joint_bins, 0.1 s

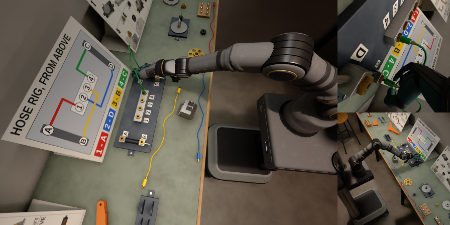R joints 1 55 -19 83 -19 -30 -42, 700 -171 886, 60 -66 -45, 75 66 2, 12, tips 13 22 90, 15 56 91, 6 37 56. Torso joints 532. Base. Camera 538 267 1476, 2 -38 -92, -100 -9 1

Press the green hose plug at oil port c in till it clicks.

128 127 128 128 128 128 128 34 128 128 128 128 128 128 128 128 130 128 128 128 128
